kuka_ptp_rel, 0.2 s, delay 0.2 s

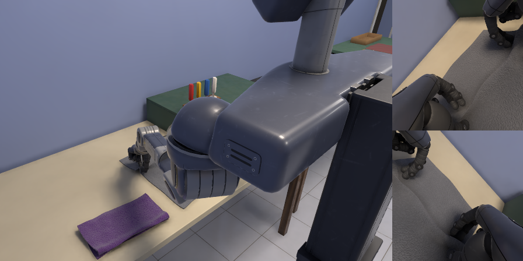R joints 27 41 -35 52 35 -53 -23, 646 -250 797, 0 0 -100, 95 30 0, 21, tips 15 27 124, 24 64 126, 6 63 125, -10 40 66, -22 39 60. L joints -34 50 23 34 -20 -45 3, 646 -68 797, 1 1 -100, -95 32 0, 23, tips 14 -24 125, 24 -62 126, 7 -63 126, -10 -40 66, -21 -39 59. Torso joints 613. Base. Camera -196 531 1538, 60 -64 -49, -71 -70 4

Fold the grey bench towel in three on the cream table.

R: GRIP(4.9)
R: SET_thumb({thumb_x 0.0, thumb_y 2.9, thumb_z 0.4})
R: SET_index({index_x 0.7, index_y -3.7, index_z -0.3})
R: SET_middle({middle_x 0.1, middle_y -2.4, middle_z 0.3})
L: GRIP(5.5)
L: SET_thumb({thumb_x -0.9, thumb_y -3.2, thumb_z 0.9})
L: SET_index({index_x -0.4, index_y 3.2, index_z 0.9})
L: SET_middle({middle_x -0.9, middle_y 1.6, middle_z 0.4})
